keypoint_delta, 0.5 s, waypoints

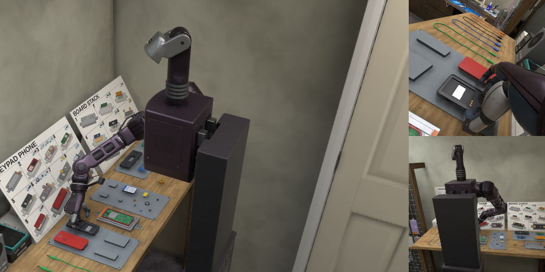R -335 1194 1257, 23 97 -8, -33 0 -94, 36, tips 12 6 94, 13 73 95, 5 36 63, -9 34 55, -18 33 50. Base. Camera 2077, 5 53 85, 100 -9 0

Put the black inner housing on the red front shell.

R502516499498500495501500504t500500500i500500500m500500499l501500500 B500500500
